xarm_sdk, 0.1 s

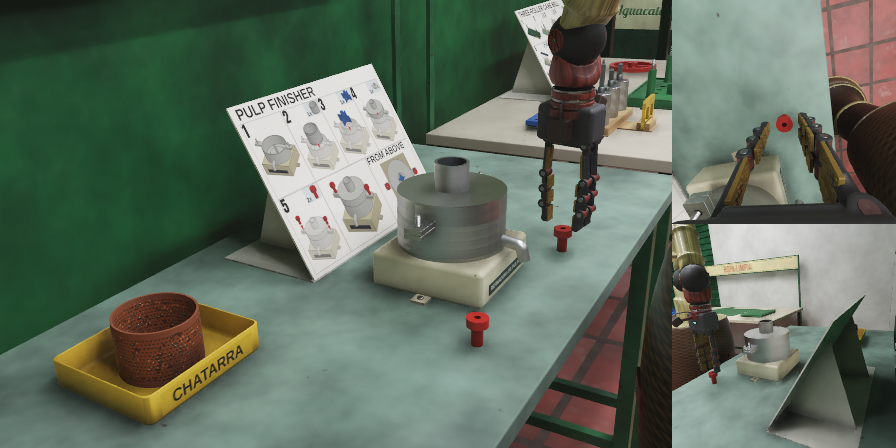R 298 -346 69, 0 -1 -100, -90 44 -1, 46. Base. Camera 311 825 510, 29 -88 -37, -96 -29 -5
arm.set_servo_cartesian([297.9, -346.1, 68.6, -179.6, -0.2, -116.3])
arm.set_gripper_position(298)
base.move(0.0, 0.0, 0.0)

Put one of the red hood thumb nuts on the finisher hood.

arm.set_servo_cartesian([298.0, -346.1, 51.9, -179.7, -0.2, -115.3])
arm.set_gripper_position(124)
base.move(0.1, 0.1, 0.0)
